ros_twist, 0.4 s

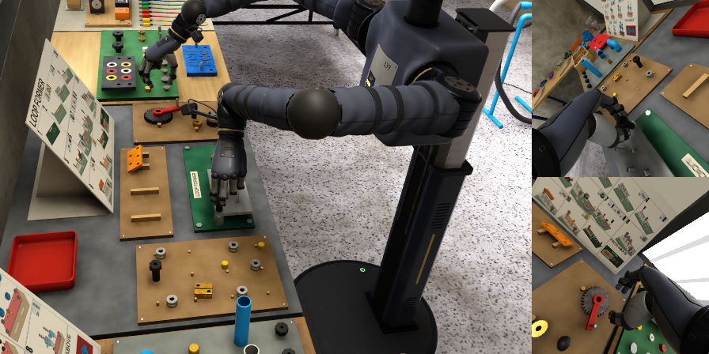R 620 -367 112, 0 0 -100, 99 16 0, 42, tips 15 18 124, 24 75 125, 6 75 125, -10 40 66, -21 39 60. L 518 133 82, 0 0 -100, -24 -97 0, 20, tips 15 -29 125, 24 -64 126, 6 -64 126, -10 -41 65, -22 -39 59. Base. Camera 685 1108 890, -21 -77 -60, -97 21 8

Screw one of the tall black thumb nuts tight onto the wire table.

right_twist: {linear: {x: 0.000, y: 0.000, z: 0.000}, angular: {x: 0.00, y: 0.00, z: 0.00}}
right_gripper: {position: 0.041}
right_thumb: {thumb_x: 0.000, thumb_y: 0.000, thumb_z: 0.000}
right_index: {index_x: 0.000, index_y: 0.000, index_z: 0.000}
right_middle: {middle_x: 0.000, middle_y: 0.000, middle_z: 0.000}
right_ring: {ring_x: 0.000, ring_y: 0.000, ring_z: 0.000}
right_little: {little_x: 0.000, little_y: 0.000, little_z: 0.000}
left_twist: {linear: {x: 0.002, y: 0.000, z: -0.002}, angular: {x: 0.00, y: 0.01, z: -1.98}}
left_gripper: {position: 0.001}
left_thumb: {thumb_x: 0.008, thumb_y: -0.081, thumb_z: -0.031}
left_index: {index_x: -0.006, index_y: 0.027, index_z: -0.013}
left_middle: {middle_x: -0.003, middle_y: 0.040, middle_z: -0.014}
left_ring: {ring_x: 0.000, ring_y: 0.000, ring_z: -0.008}
left_little: {little_x: 0.001, little_y: 0.001, little_z: -0.009}
cmd_vel: {linear: {x: 0.000, y: 0.000}, angular: {z: 0.000}}
